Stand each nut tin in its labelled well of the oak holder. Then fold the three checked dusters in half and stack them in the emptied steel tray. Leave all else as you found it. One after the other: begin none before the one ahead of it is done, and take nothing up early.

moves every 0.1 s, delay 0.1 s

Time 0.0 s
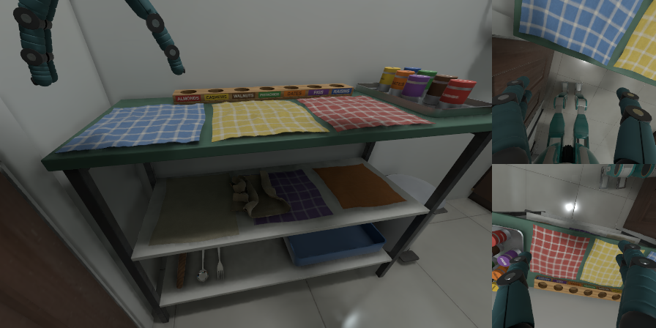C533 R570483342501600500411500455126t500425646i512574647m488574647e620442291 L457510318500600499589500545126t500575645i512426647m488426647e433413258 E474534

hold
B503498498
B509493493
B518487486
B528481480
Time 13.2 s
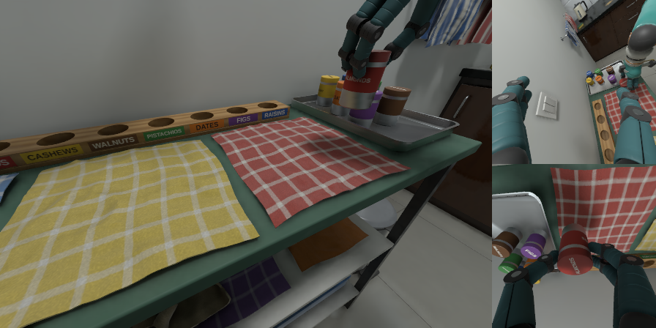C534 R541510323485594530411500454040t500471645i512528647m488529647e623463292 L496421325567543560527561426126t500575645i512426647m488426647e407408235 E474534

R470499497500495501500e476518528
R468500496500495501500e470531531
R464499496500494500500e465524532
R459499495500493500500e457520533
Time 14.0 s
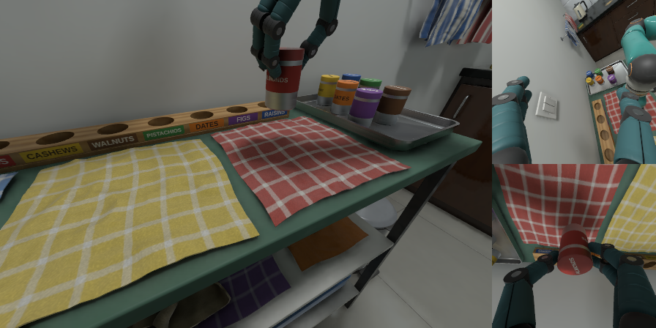C534 R505508324479594527421500439040t500471645i512528647m488529647e584479321 L491421329567543560527561426126t500575645i512426647m488426647e402408239 E474534

R455499494500493500500e454500515
R454499494500493500500e457492513
R454499495500493501500e456494509
R455499494500493500500
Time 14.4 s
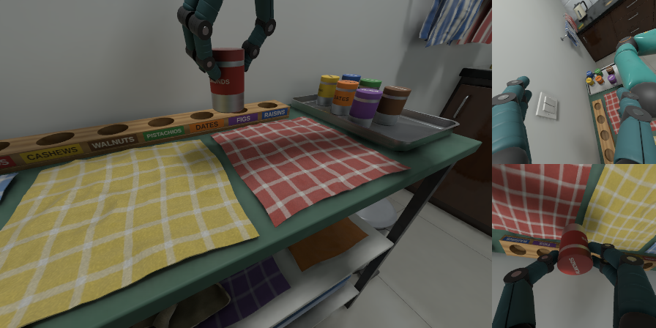C534 R485508321477594525427500431040t500471645i512528647m488529647e564478326 L491421329567543560527561426126t500575645i512426647m488426647e402408239 E474534

R455499494500493500500
R455499495500492501500
R455499495500492501500
R455499495500493501500
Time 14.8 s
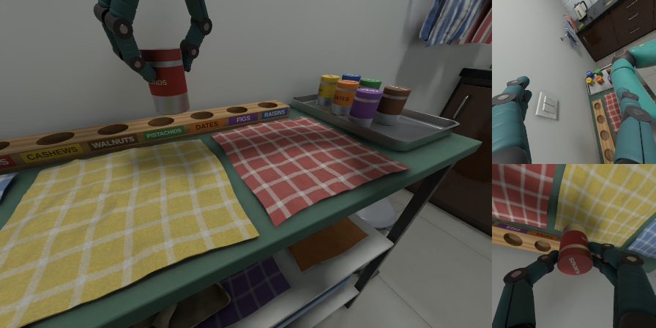C534 R465508319474594522436500423040t500471645i512528647m488529647e545478327 L491421329567543560527561426126t500575645i512426647m488426647e402408239 E474534

R455500495501494500500
R455500496501494500500
R455501497500495501500
R456502498500495501500
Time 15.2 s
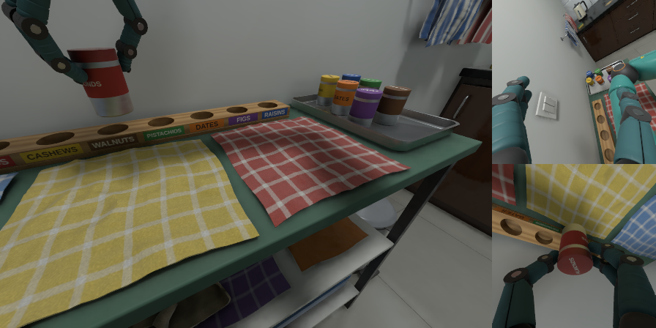C534 R442508317472594519444500417040t500471645i512528647m488529647e527477324 L491421329567543560527561426126t500575645i512426647m488426647e402408239 E474534

R456502498500495501500
R455503498500496500500
R455503499500496500500
R455502499501496501500
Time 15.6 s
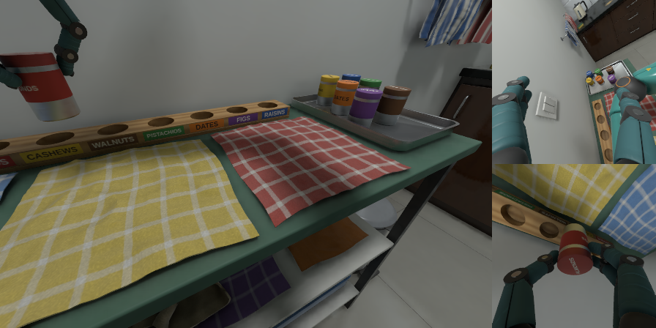C534 R425510316471594517449500414040t500471645i512528647m488529647e511474317 L491421329567543560527561426126t500575645i512426647m488426647e402408239 E474534

R455503499501496501500
R455503498500495501500
R459504498500496501500
R466507499500497501500
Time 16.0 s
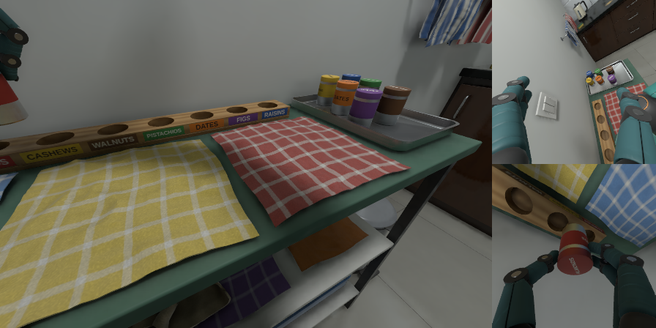C534 R405511316470594515455500411040t500471645i512528647m488529647e494469305 L491421329567543560527561426126t500575645i512426647m488426647e402408239 E474534

R478511500
R490513500501499501500
R498510501
R501504501500500500500
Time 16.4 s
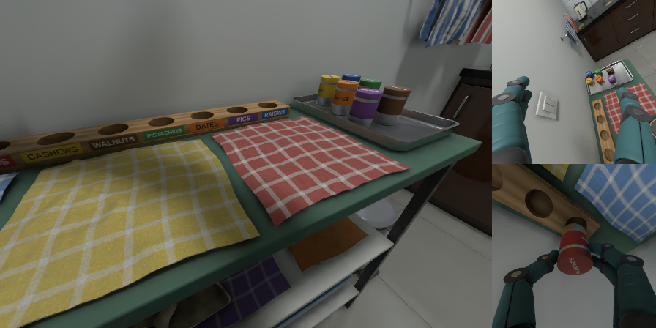C534 R397516315469594515457500410040t500471645i512528647m488529647e489470299 L491421329567543560527561426126t500575645i512426647m488426647e402408239 E474534

hold
hold
hold
R499502499
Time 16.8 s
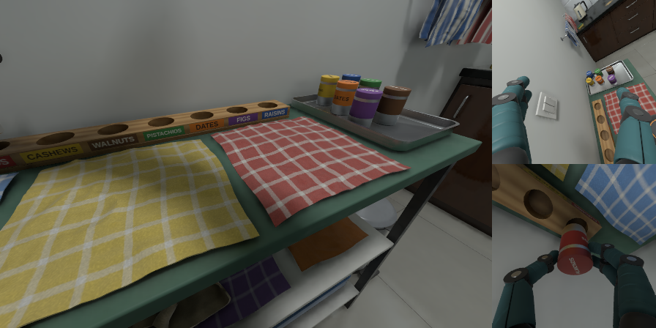C534 R397516315469594515457500410040t500471645i512528647m488529647e489469299 L491421329567543560527561426126t500575645i512426647m488426647e402408239 E474534

R499504499
R498506498
R498507497
R498506497
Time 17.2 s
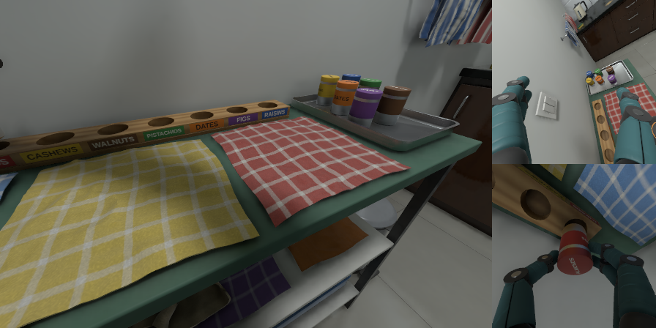C534 R396519315469594515457500410040t500471645i512528647m488529647e488471298 L491421329567543560527561426126t500575645i512426647m488426647e402408239 E474534

R499504499
hold
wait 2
R500500499
R501502499499499499500
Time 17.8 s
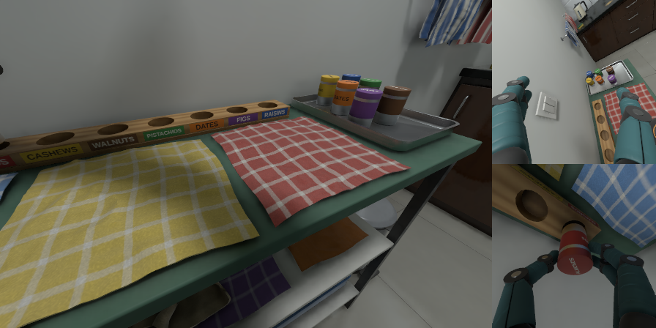C534 R396520314469594515457500410040t500471645i512528647m488529647e488471297 L491421329567543560527561426126t500575645i512426647m488426647e402408239 E474534

R501504500
R500504500
R500504500
R500505500
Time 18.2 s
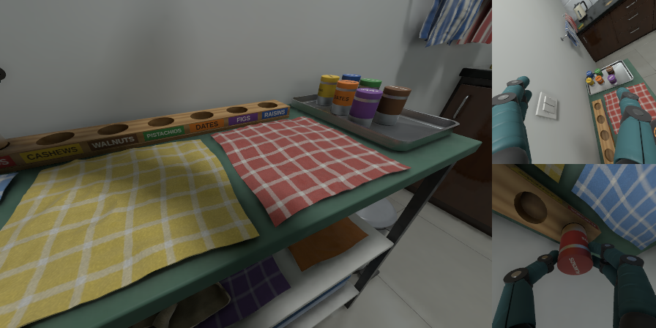C534 R396522314470594514458500409040t500471645i512528647m488529647e488472297 L491421329567543560527561426126t500575645i512426647m488426647e402408239 E474534

R500505500
R500505500
R500505500
R500505500
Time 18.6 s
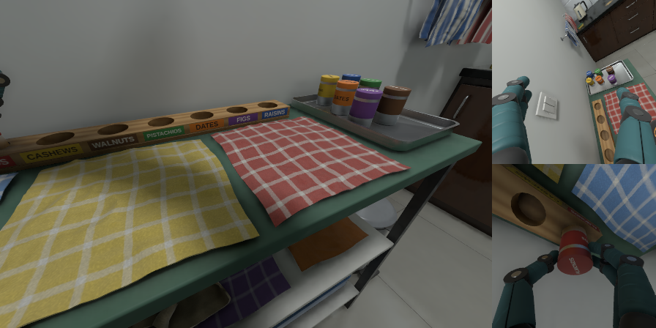C534 R396524314470594514458500409040t500471645i512528647m488529647e488473297 L491421329567543560527561426126t500575645i512426647m488426647e402408239 E474534

R500504500
R500505500
R500505500
R500505500
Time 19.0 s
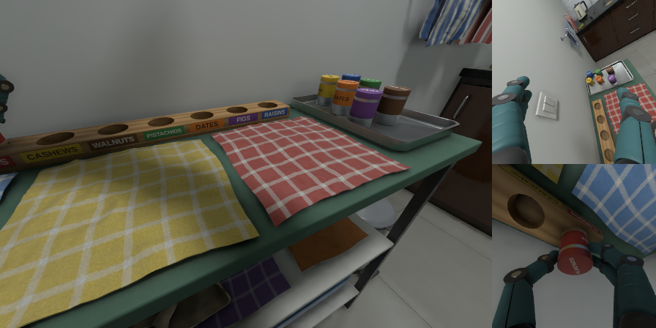C534 R396526314470594514458500409040t500471645i512528647m488529647e488474296 L491421329567543560527561426126t500575645i512426647m488426647e402408239 E474534

R500505500
R500505499
R500499500
R500499500
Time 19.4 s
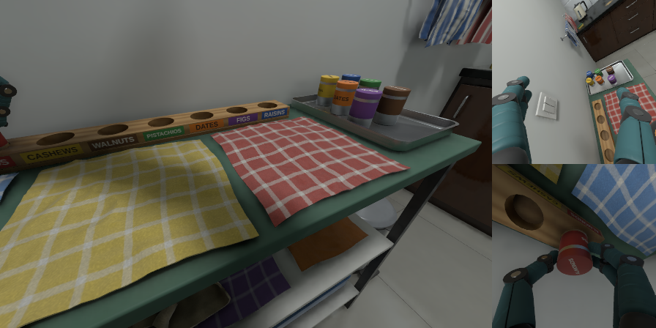C534 R396527314469594514458500409040t500471645i512528646m488528646e488474296 L491421329567543560527561426126t500575645i512426647m488426647e401408239 E474534

R500500500
hold
hold
hold
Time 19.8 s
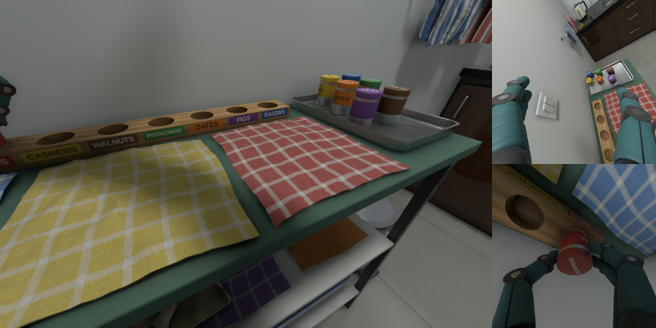C534 R396527314470594514458500409040t500471645i512528646m488528646e488474296 L491421329567543560527561426126t500575645i512426647m488426647e402408239 E474534

Rt500510497i500492498m500492498
Rt500502500i500499500m500499500
Rt500499500i500501500m500501500
Rt500498500i500503500m500503500
Rt500497500i500503500m500503500
Rt500494500i500507500m500506500
Rt500491500i500509500m500509500
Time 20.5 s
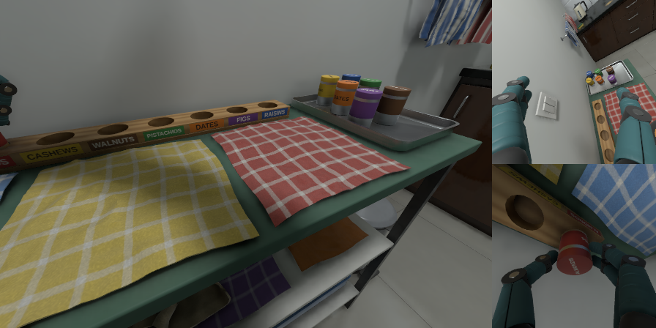C534 R396527314470594514458500409049t500466645i512532646m488532646e488474296 L491421329567543560527561426126t500575645i512426647m488426647e402408239 E474534

Ri500508500
hold
hold
hold
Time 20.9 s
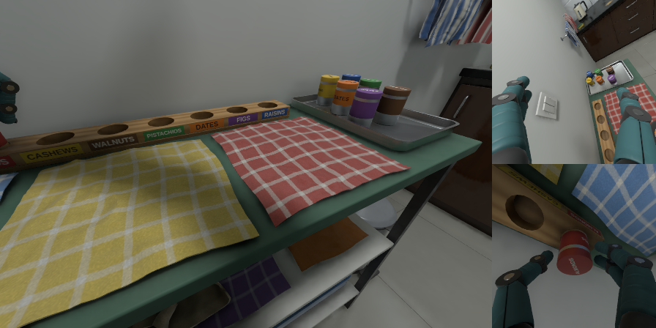C534 R396527314470594514458500409063t500459645i512539646m488539646e488474296 L491421329567543560527561426126t500575645i512426647m488426647e402408239 E474534

hold
R500493500
R501485500
R502475500
R505471501
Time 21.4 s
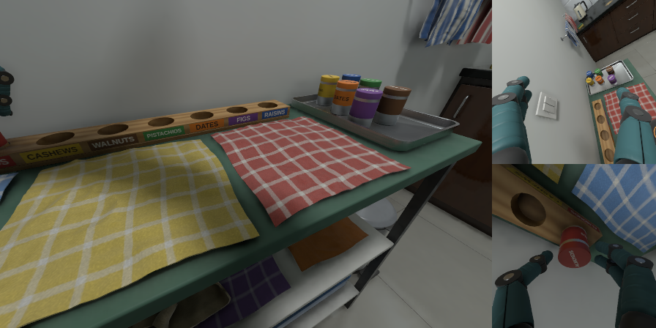C534 R397521314470594514458500409063t500459645i512539646m488540646e488471298 L491421329567543560527561426126t500575645i512426647m488426647e402408239 E474534

R514475503500501500500
R525484506500502500500
R534492509500502500500
R539496510500502500500
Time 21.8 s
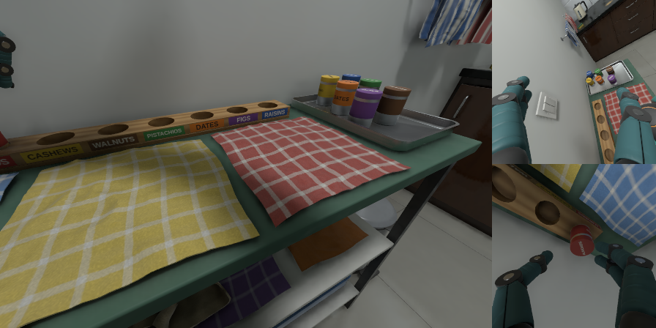C534 R406513317470594515456500410063t500459645i512539646m488540646e498471308 L491421329567543560527561426126t500575645i512426647m488426647e402408239 E474534

R541498509500502500500
R541499509500502500500
R540499509499502500500
R540499509499502500500
